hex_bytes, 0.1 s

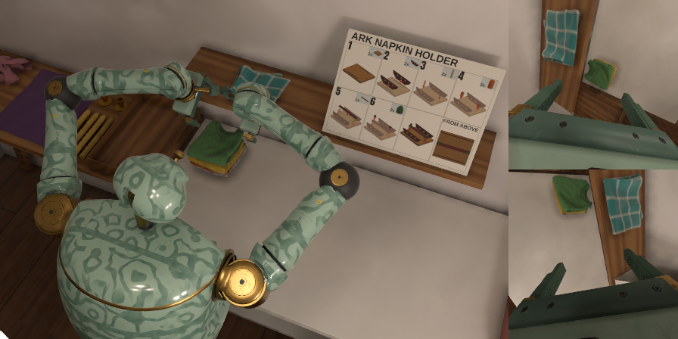R 21 1219 1145, 13 85 51, 32 -52 79, 108. L -140 1219 1204, 27 85 45, -32 52 -79, 108. Base. Camera 1648, 0 78 62, 100 -1 0

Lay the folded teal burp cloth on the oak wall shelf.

7E07AF7C88127FE8000587E68527CA800800800059800800800
